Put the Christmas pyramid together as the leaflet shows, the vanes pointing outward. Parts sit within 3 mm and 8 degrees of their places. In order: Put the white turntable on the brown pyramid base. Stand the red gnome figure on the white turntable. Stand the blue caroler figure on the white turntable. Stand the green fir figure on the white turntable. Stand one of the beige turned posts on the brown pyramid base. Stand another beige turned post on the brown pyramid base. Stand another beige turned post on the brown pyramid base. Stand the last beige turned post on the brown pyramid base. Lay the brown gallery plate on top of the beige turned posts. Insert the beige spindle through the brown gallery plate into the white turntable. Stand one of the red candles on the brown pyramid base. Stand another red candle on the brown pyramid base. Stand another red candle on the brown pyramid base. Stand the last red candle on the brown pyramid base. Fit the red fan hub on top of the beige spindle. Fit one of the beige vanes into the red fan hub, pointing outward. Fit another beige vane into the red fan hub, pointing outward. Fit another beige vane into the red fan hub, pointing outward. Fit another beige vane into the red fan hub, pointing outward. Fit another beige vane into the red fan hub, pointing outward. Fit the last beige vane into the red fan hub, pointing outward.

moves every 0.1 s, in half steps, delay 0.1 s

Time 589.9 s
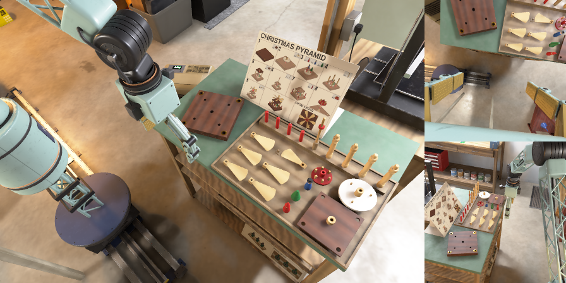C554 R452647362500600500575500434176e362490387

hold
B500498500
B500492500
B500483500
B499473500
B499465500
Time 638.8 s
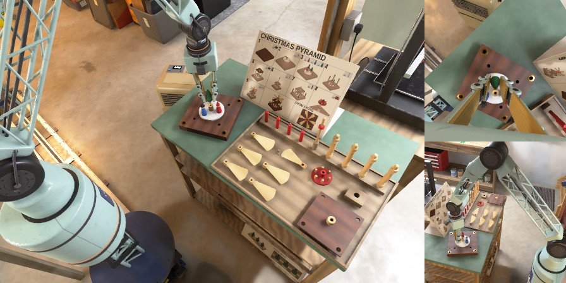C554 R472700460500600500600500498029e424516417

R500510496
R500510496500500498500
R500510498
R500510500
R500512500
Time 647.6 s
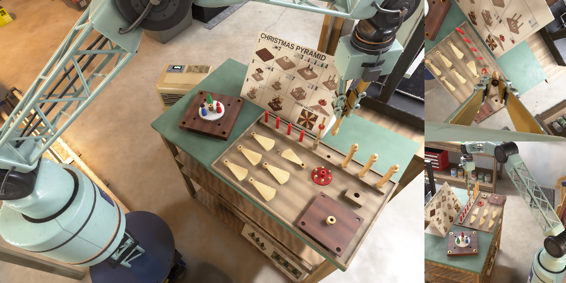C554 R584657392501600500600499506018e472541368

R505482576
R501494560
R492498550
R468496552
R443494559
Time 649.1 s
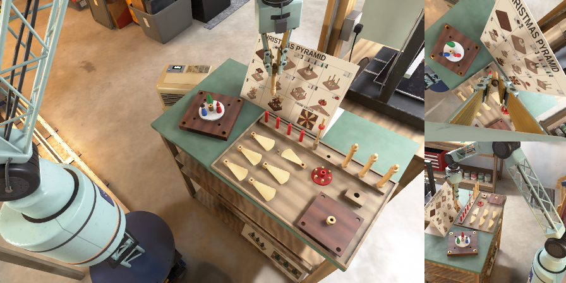C554 R534649438502600500600498506018e440513390

R398494547
R400496547
R400500547
R398502547
R398508549
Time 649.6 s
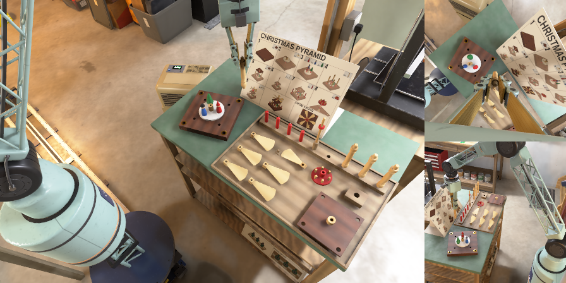C554 R507649450502600500600498506018e423503394

R398514549
R402522547
R404528544
R406540544
R414554542
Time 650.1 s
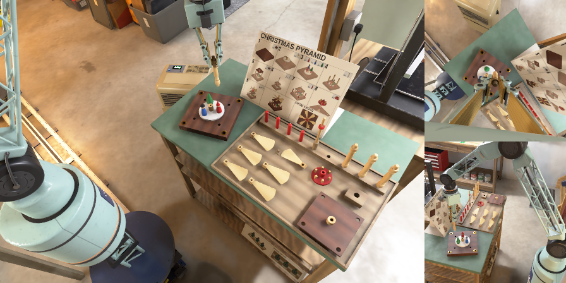C554 R481654462502600500600498506018e409498400

R428572535
R443582527
R465582518
R482568509
R496550502
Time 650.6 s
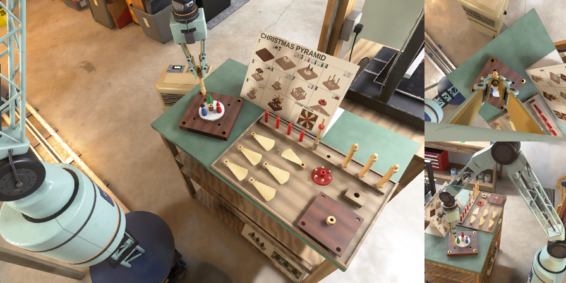C554 R465673469500600499600500506018e408502411

R500530500
R500514500
hold
hold
hold
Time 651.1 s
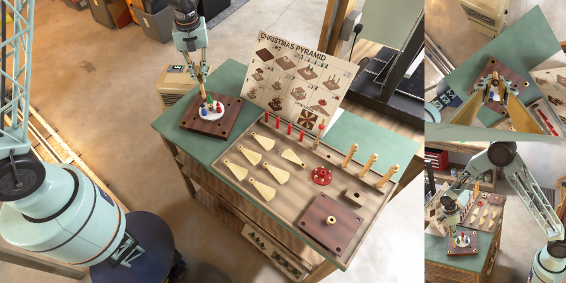C554 R465679469500600500600500506018e411505414

R500502500
R500504500
R500508500
R500510500
R502510500
R502510500
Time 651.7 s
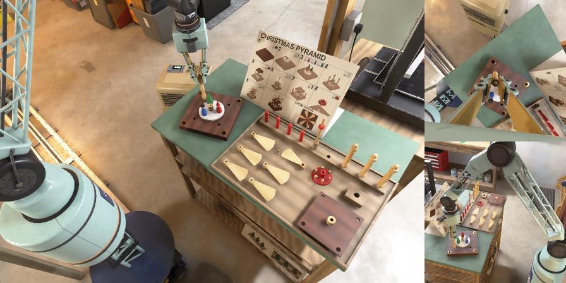C554 R465681469500600500600500506018e412506415

R500510500
R500510500
R500510500
R500510500
R500510500
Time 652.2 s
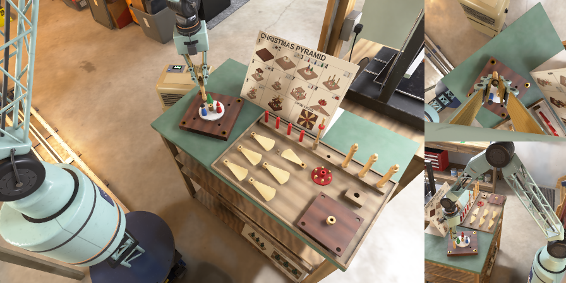C554 R465683469500600500600500506018e413507416

R500508500
R500506500
hold
hold
R500500500
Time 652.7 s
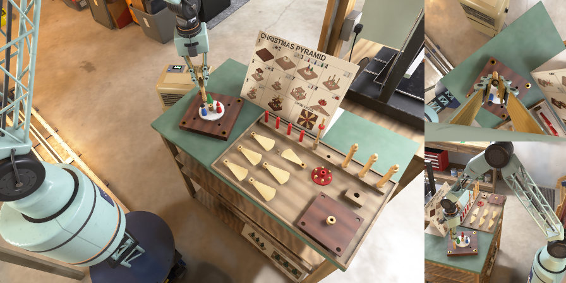C554 R465685469500600500600500506018e413508416

hold
hold
hold
R500500500500500500514
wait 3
R500496500
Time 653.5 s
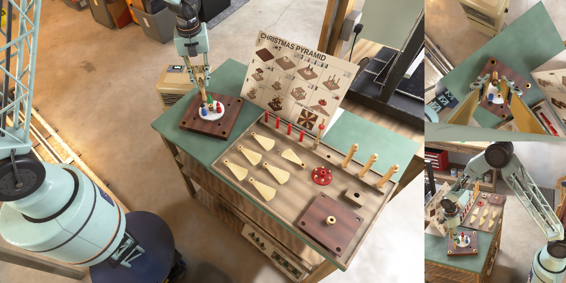C554 R465685469500600500600500506033e413508416

R500484500
R500464500
R500434500
R506414496
R523406481
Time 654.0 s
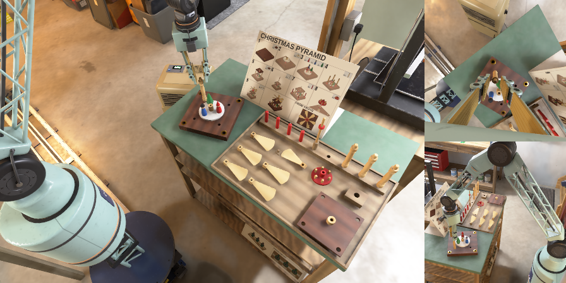C554 R465677469500600500600500506033e410504413

R546418464498500502511
R570440449498500502500
R581460438
R589478434
R589488432
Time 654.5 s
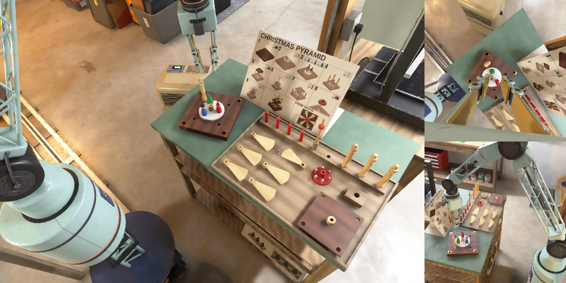C554 R478658460500600501600500506043e409498400

R591496432
R591502430
R593504430
R593504430
R591504430
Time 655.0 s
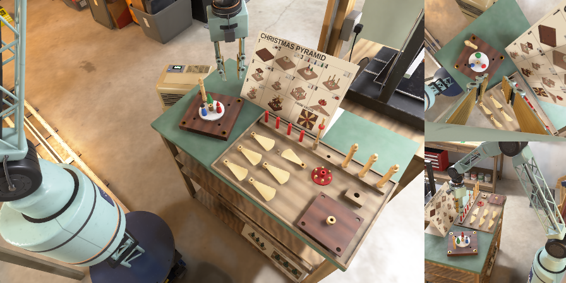C554 R502656442499600501600501506044e422501392

R591504432
R591504432
R591506430
R591504430
R589504430
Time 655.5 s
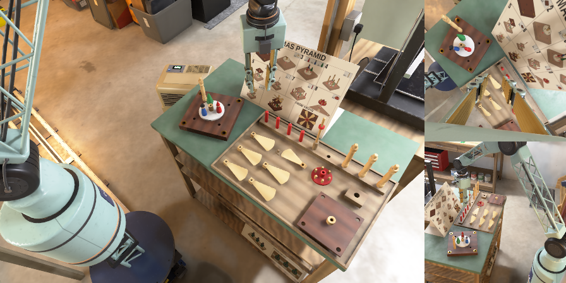C554 R528657422498600501600502506044e439510382

R591504432
R591506432
R591506432
R591506430
R589504430
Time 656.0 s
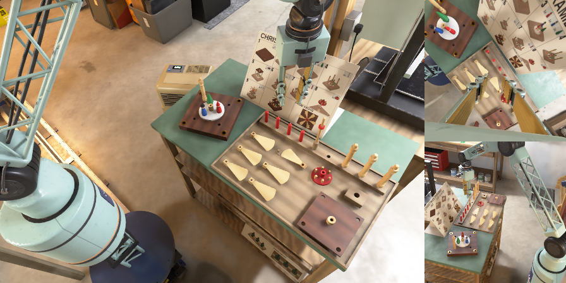C554 R549658405498600501600502506044e451518375

R591504432
R591504432
R591506432
R591508432
R591516434
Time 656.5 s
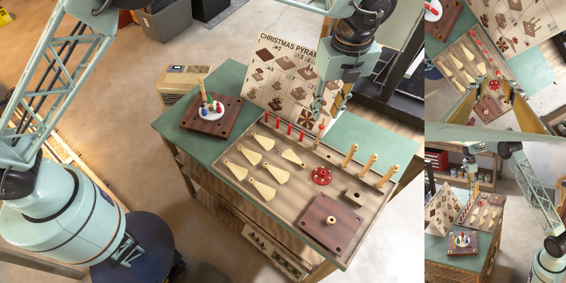C554 R573658387498600500600502506044e466532366

R585528436
R574540445
R552552462
R533552478
R514542491
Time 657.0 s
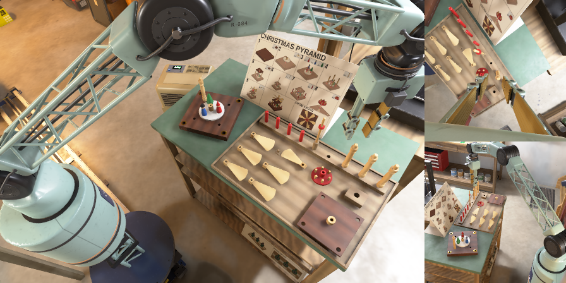C554 R593666372498600501600502506044e481552358

R504524500
hold
R500504502
hold
hold
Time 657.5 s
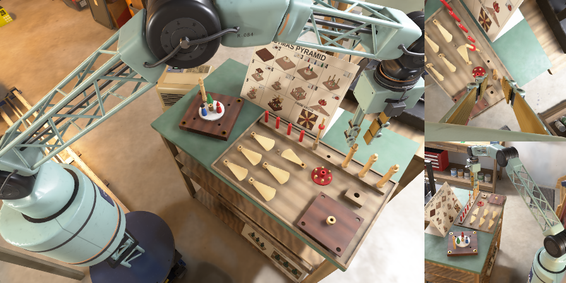C554 R594672371500600500600500506044e482554358

hold
R500508500
R500520500
R500536500
R500546500
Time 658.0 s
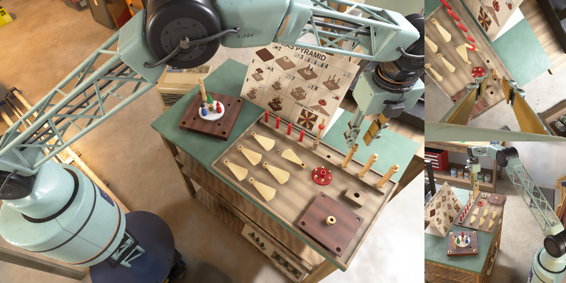C554 R594674371500600500600500506044e482555358

R500548500
R500540500
R500528500
R500518500
hold
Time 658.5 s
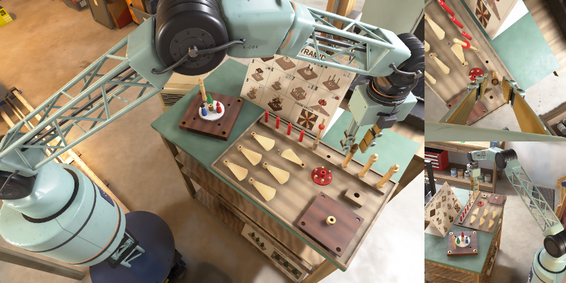C554 R594685371500600500600500506044e485559359

R500502500
R500500500
R500500500500500500465
hold
R500500500
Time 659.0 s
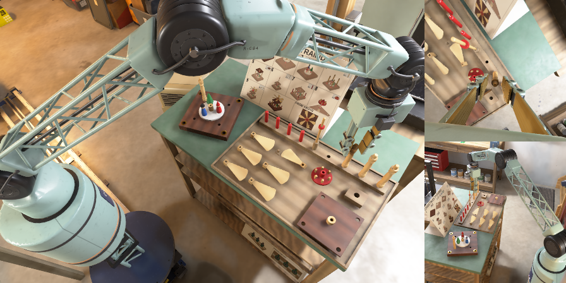C554 R594686371500600500600500506042e485559359

hold
hold
hold
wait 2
R500486500
R498468500
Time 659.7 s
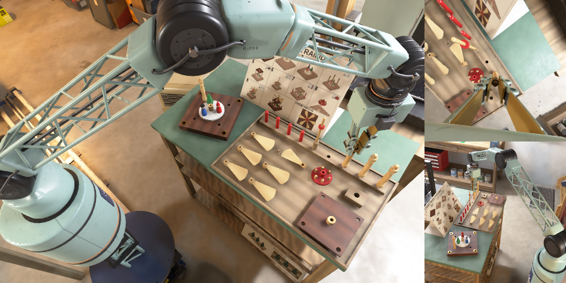C554 R594685371500600500600500506018e485559359

R494436502
R486414505
R464402512
R439410517
R417428524
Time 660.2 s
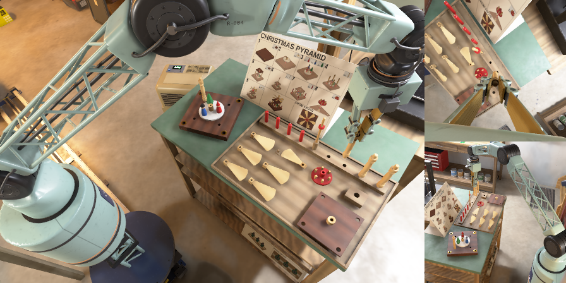C554 R587664373501600500600499506018e475543359

R403442526
R395462529
R393474529
R405486526
R421492522
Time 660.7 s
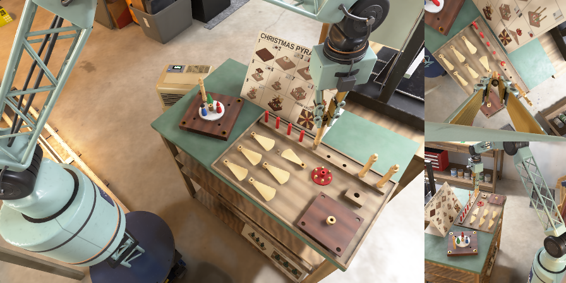C554 R563655380503600500600497506018e458522362

R439498517
R449500516
R439500519
R419500526
R401496535
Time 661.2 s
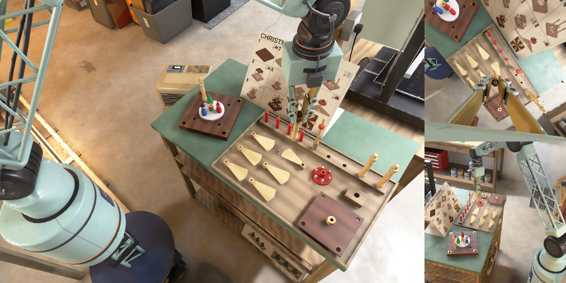C554 R544654386501600500600499506018e443509364

R394496541
R392498545
R394498547
R396498551
R398496555
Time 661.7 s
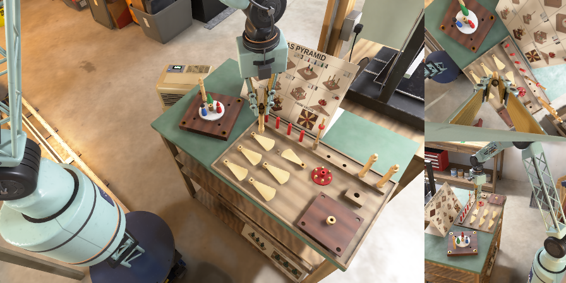C554 R518654396502600499600498506018e428499368

R401498559
R403498561
R413498558
R424498552
R444500541
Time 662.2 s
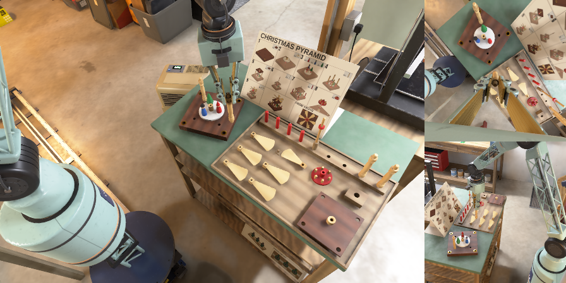C554 R491653413502600499600498506018e410490375

R458500534
R454500538
R440502547
R425508560
R415516566
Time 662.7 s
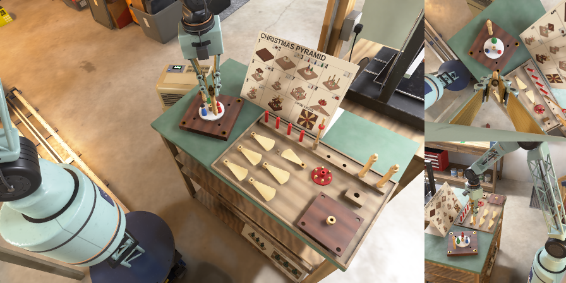C554 R478653422501600499600499506018e405489378

R413528568
R415540566
R427560557
R440576545
R461582528
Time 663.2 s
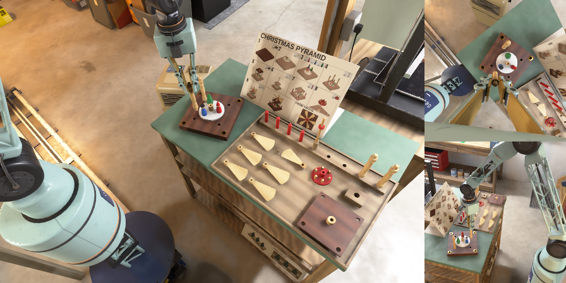C554 R457664439501600498600499506018e398489389

R479572515
R494552504
R500532502
R500514500
hold
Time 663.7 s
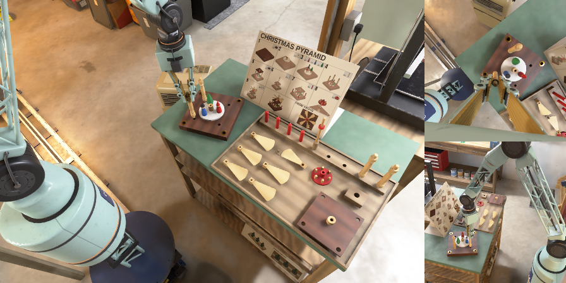C554 R453679442500600500600500506018e405495399

hold
hold
hold
R500504500
R500508500
R502510500
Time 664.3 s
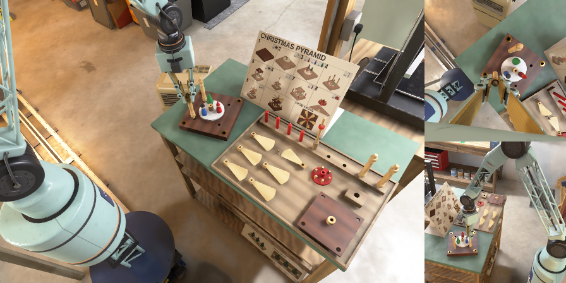C554 R453679442500600500600500506018e405496399

R502510500
R500510500
R500510500
R500508500
R500510500
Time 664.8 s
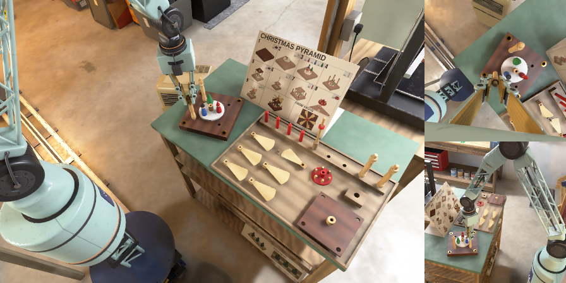C554 R453682442500600500600500506018e407497401

R500510500
R500510500
R500508500
R500508500
hold
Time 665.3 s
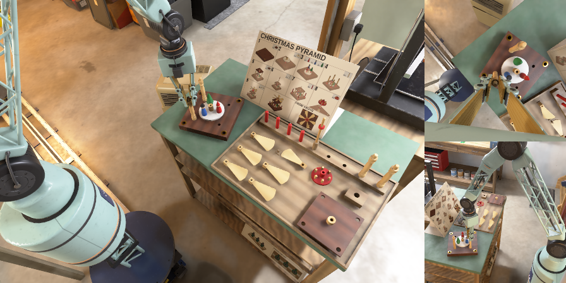C554 R453685442500600500600500506018e408498402

hold
R500500500
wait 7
R500500500500500500514
hold
hold
hold
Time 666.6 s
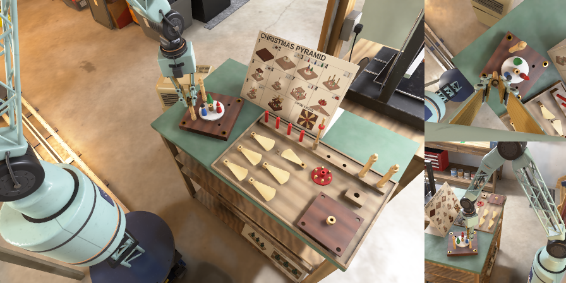C554 R453685442500600500600500506019e408498402

hold
hold
R500498500
R500488500
R500472502
R500444500
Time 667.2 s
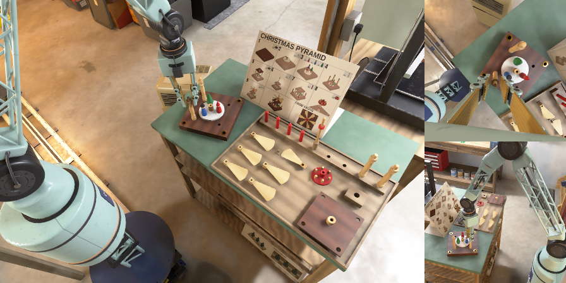C554 R453684442500600500600500506033e408498402

R506422498500500500511
R523418487
R547430476
R572452463
R588470452
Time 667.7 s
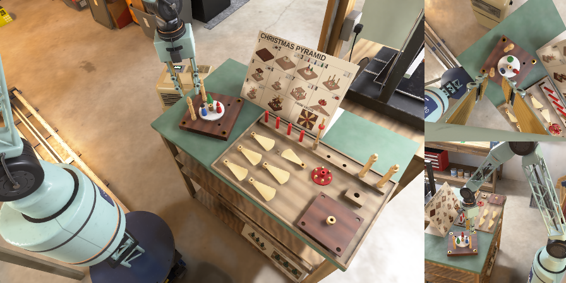C554 R458666440500600500600500506044e400490391

R598488449498500500500
R600494447
R600498445
R602500445
R600502445
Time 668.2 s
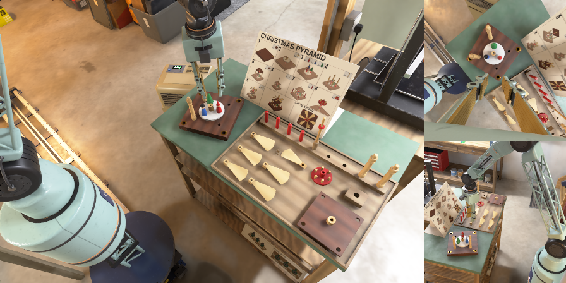C554 R482661426499600501600501506044e411493383

R600502447
R600500445
R602500445
R602502445
R600502447
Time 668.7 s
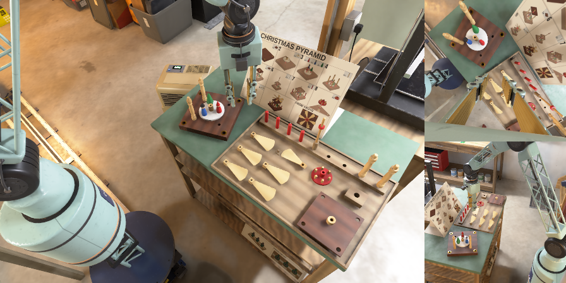C554 R508660412498600501600502506044e426500377

R600502447
R600500445
R600502445
R600500447
R602502447
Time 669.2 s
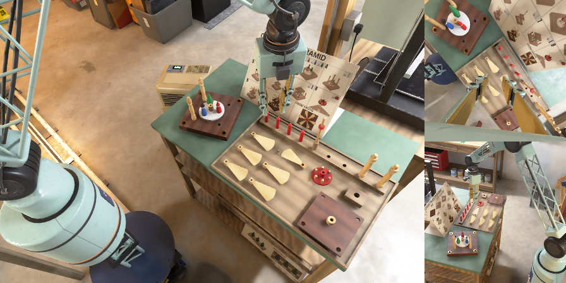C554 R537660397498600500600502506044e445512370

R600502447
R600502445
R600502445
R600502445
R600504447
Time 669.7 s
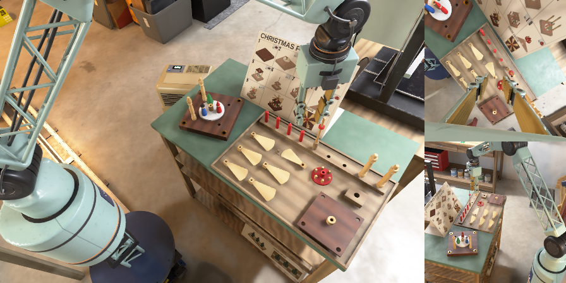C554 R560659385498600500600502506044e458523365

R600502447
R602504447
R602506447
R600512447
R596524450
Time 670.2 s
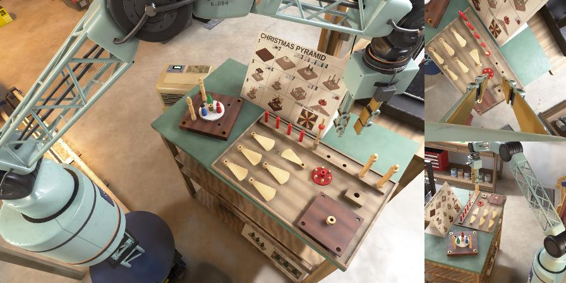C554 R589659370498600500600502506044e478548356

R586536454
R565550467
R539554480
R520544491
R508530498
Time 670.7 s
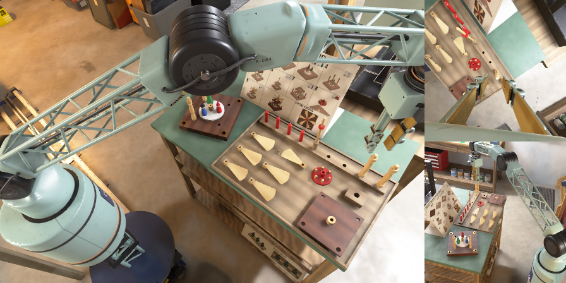C554 R605668361498600500600502506044e489568353

R502514500
hold
hold
hold
R500510500
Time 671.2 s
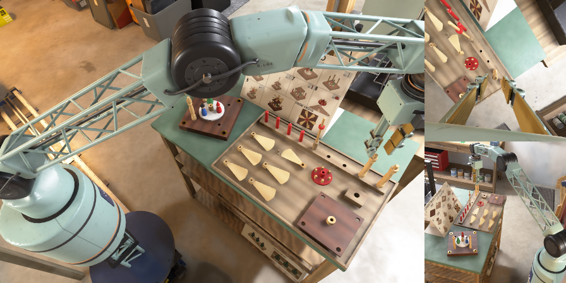C554 R606672360500600500600500506044e490568353

R500522500
R500538500
R500548500
R500548500
R500540500
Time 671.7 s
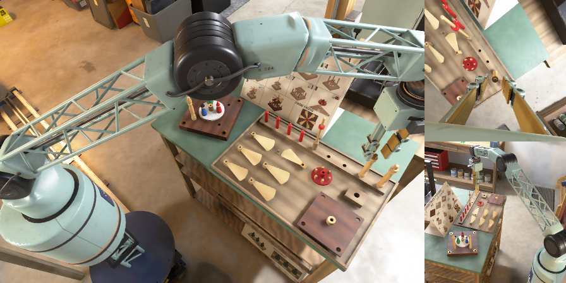C554 R606680360500600500600500506044e491571353

R500526500
R500518500
R500510500
hold
hold
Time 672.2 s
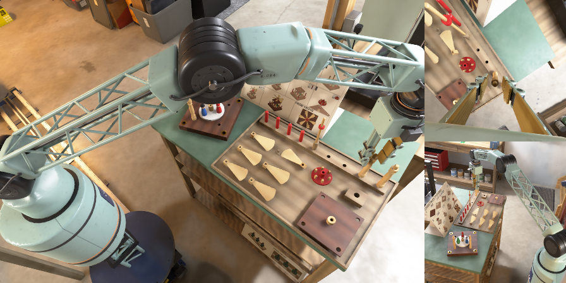C554 R606686360500600500600500506044e491573353

R500498500500500500465
hold
hold
hold
hold
